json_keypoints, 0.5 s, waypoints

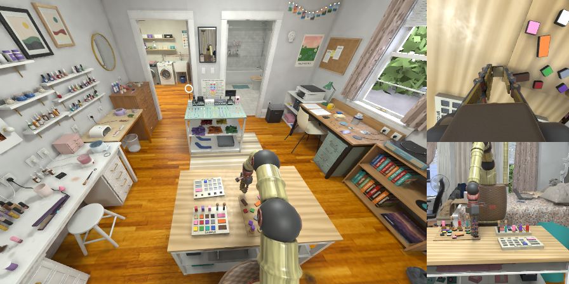R 660 -248 67, -1 -1 -100, -98 -18 1, 27. Base. Camera 65 165 1092, 76 -20 -62, -25 -97 0
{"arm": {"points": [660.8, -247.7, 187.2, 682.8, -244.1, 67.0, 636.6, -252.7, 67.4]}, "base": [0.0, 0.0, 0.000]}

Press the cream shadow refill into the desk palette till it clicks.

{"arm": {"points": [730.6, -115.1, 185.9, 748.0, -116.2, 65.6, 709.8, -114.8, 66.2]}}
